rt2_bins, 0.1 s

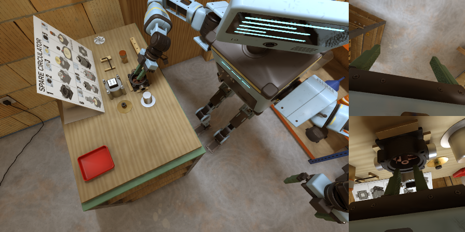R 443 -340 89, 63 -11 -77, 17 98 0, 27. L 306 463 232, 0 0 -100, 0 100 0, 110. Base. Camera 646 215 838, -26 -32 -91, -81 59 3

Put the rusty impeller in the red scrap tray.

0 128 128 124 128 128 128 191 128 128 128 128 128 128 0 128 128 128
